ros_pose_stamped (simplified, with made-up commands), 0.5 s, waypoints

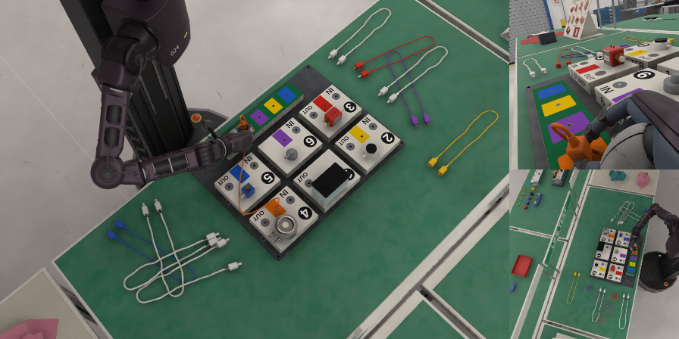R 353 -74 51, -30 71 -64, 91 42 4, 4, tips 15 27 104, 21 49 105, 5 38 53, -9 36 47, -19 35 42. Base. Camera 836 -773 1486, -24 37 -90, 89 46 -5
pose: {position: {x: 0.3528, y: -0.0741, z: 0.0513}, orientation: {x: -0.481, y: -0.766, z: -0.243, w: 0.350}}
gripper: {position: 0.0036}
thumb: {thumb_x: 0.0146, thumb_y: 0.0274, thumb_z: 0.1040}
index: {index_x: 0.0211, index_y: 0.0490, index_z: 0.1048}
middle: {middle_x: 0.0053, middle_y: 0.0381, middle_z: 0.0526}
ring: {ring_x: -0.0089, ring_y: 0.0359, ring_z: 0.0467}
little: {little_x: -0.0185, little_y: 0.0350, little_z: 0.0424}
base: {forward: 0.0000, left: 0.0000, turn_left: 0.000}

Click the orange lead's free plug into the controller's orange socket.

pose: {position: {x: 0.3530, y: -0.0738, z: 0.0571}, orientation: {x: -0.481, y: -0.766, z: -0.244, w: 0.350}}
gripper: {position: 0.0000}
thumb: {thumb_x: 0.0147, thumb_y: 0.0436, thumb_z: 0.0984}
index: {index_x: 0.0158, index_y: 0.0345, index_z: 0.0990}
middle: {middle_x: 0.0054, middle_y: 0.0381, middle_z: 0.0525}
ring: {ring_x: -0.0092, ring_y: 0.0361, ring_z: 0.0465}
little: {little_x: -0.0182, little_y: 0.0350, little_z: 0.0424}
base: {forward: 0.0002, left: 0.0001, turn_left: 0.000}
